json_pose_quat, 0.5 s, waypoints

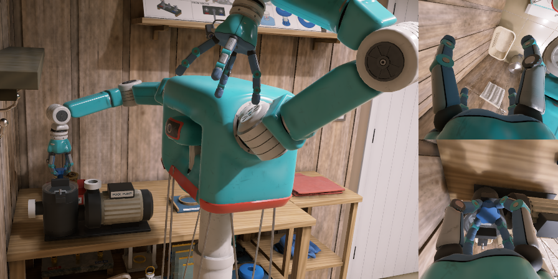R 400 -520 206, -1 0 -100, -75 66 1, 29, tips 0 -22 122, 22 0 122, 0 21 122, -21 0 122. L 177 329 633, 40 14 -91, -43 -84 -32, 126, tips 0 73 123, 73 0 123, 0 -73 123, -73 0 123. Base. Camera 485 1003 709, -39 -89 -23, -92 39 6
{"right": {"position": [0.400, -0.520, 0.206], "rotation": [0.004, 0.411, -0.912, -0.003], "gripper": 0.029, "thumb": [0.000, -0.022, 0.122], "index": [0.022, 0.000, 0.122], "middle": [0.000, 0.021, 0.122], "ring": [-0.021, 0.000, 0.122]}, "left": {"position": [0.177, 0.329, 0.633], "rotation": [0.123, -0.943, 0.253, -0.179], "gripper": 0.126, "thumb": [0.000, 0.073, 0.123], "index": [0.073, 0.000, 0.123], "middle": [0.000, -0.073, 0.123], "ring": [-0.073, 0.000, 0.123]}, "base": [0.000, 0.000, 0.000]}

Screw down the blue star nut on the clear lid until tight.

{"right": {"position": [0.399, -0.521, 0.207], "rotation": [0.003, -0.132, -0.991, -0.002], "gripper": 0.014, "thumb": [0.000, 0.002, 0.110], "index": [-0.010, 0.000, 0.102], "middle": [0.000, -0.010, 0.103], "ring": [0.008, 0.000, 0.103]}, "left": {"position": [0.176, 0.329, 0.633]}}
